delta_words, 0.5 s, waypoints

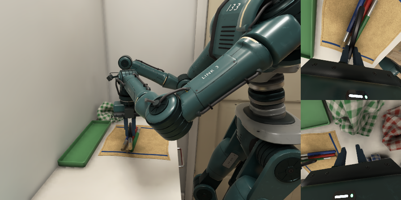R -113 341 938, 1 100 0, 3 0 100, 30. L -77 362 687, 0 100 -1, 100 0 9, 14. Base. Camera 1208, 0 32 95, 100 0 0

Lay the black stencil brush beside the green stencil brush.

R right 1 L right 5 down 20 away 58 cw 12 close 4 B500500500
